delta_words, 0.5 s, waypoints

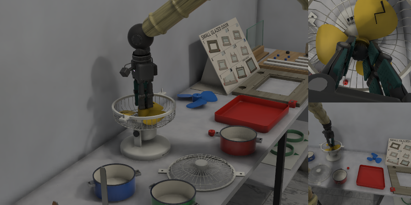R -51 636 1555, 1 100 0, -35 0 94, 26. Camera 822, -1 38 92, 100 2 0

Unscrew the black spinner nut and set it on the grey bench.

R down 6 away 1 ccw 17 close 9
